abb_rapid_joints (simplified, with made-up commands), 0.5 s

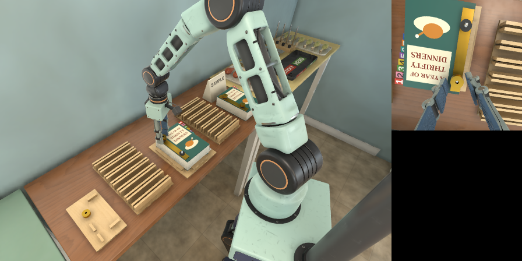R joints 33 34 12 108 -11 39 -17, 465 -188 89, 0 -1 -100, -4 100 -1, 40. Torso joints 431. Base. Camera 122 378 744, 24 -68 -69, -93 -36 2
MoveAbsJ [32.7,33.8,11.8,107.7,-10.8,39.3,-16.9], v10, fine, tool0;
g_MoveTo 39.8;
Set_torso [430.7];
Set_base [0.0,0.0,0.0];

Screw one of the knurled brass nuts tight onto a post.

MoveAbsJ [44.7,36.2,27.3,107.9,-24.1,41.6,-70.6], v150, fine, tool0;
Set_base [0.0,-0.1,0.0];
